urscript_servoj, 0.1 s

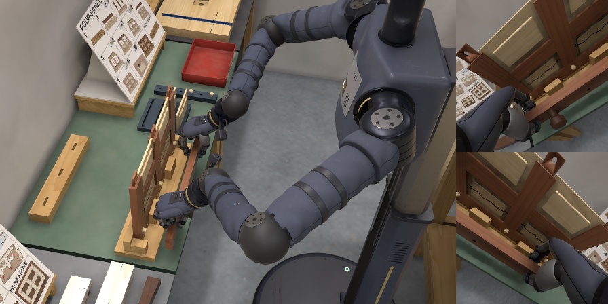R joints 53 31 -87 108 18 -81 87, 495 -76 921, 0 0 -100, 100 -8 0, 14, tips 15 32 125, 23 61 125, 7 60 125, -10 43 56, -22 42 51. L joints 75 47 -112 109 25 -54 87, 515 180 921, 0 0 -100, -100 8 0, 14, tips 15 -30 124, 24 -59 126, 6 -60 125, -10 -42 56, -22 -41 51. Torso joints 830. Camera 353 1106 2125, 3 -71 -71, -99 -9 5
servoj([0.9324, 0.5441, -1.5147, 1.8804, 0.3192, -1.4134, 1.5139]) # right
rq_move(218) # right
set_thumb([0.015, 0.032, 0.125]) # right
set_index([0.023, 0.061, 0.125]) # right
set_middle([0.007, 0.060, 0.125]) # right
set_ring([-0.010, 0.043, 0.056]) # right
set_little([-0.022, 0.042, 0.051]) # right
servoj([1.3075, 0.8212, -1.9493, 1.9043, 0.4435, -0.9424, 1.5254]) # left
rq_move(217) # left
set_thumb([0.015, -0.030, 0.124]) # left
set_index([0.024, -0.059, 0.126]) # left
set_middle([0.006, -0.060, 0.125]) # left
set_ring([-0.010, -0.042, 0.056]) # left
set_little([-0.022, -0.041, 0.051]) # left
set_torso([0.830])

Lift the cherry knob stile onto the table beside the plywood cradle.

servoj([0.8785, 0.5214, -1.5452, 1.7882, 0.2501, -1.3301, 1.5385]) # right
rq_move(255) # right
set_thumb([0.016, 0.048, 0.120]) # right
set_index([0.022, 0.053, 0.123]) # right
set_middle([0.006, 0.052, 0.122]) # right
set_ring([-0.010, 0.043, 0.055]) # right
set_little([-0.021, 0.042, 0.051]) # right
servoj([1.2239, 0.7837, -1.9568, 1.8132, 0.3535, -0.8886, 1.5735]) # left
rq_move(254) # left
set_thumb([0.016, -0.045, 0.120]) # left
set_index([0.023, -0.050, 0.123]) # left
set_middle([0.006, -0.054, 0.123]) # left
set_ring([-0.010, -0.042, 0.057]) # left
set_little([-0.021, -0.041, 0.051]) # left
